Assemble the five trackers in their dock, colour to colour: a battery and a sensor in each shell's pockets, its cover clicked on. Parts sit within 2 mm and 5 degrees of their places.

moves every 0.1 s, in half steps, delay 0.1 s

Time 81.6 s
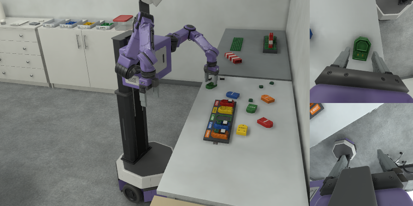C529 R485681581500600500444500417094e480605662 L588743753500600500431500573066e557670828

hold
L500522500
L500542498
L498542500
L500526498500500500460
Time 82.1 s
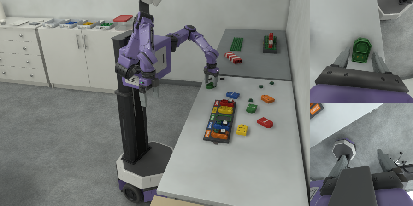C529 R485681581500600500444500417094e480605662 L588747753500600500431500573066e557671828

L500510500500500500460
L500502500500500500460
L500502500500500500490
L500496500500500500490
L500474500500500500490
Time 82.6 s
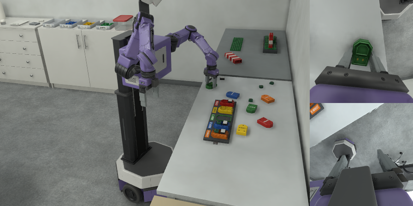C529 R485681581500600500444500417094e480605662 L588749753500600500431500573051e558671827

L499448496
L499434475500506500500
L499436445500516500500
L501452392500530500500
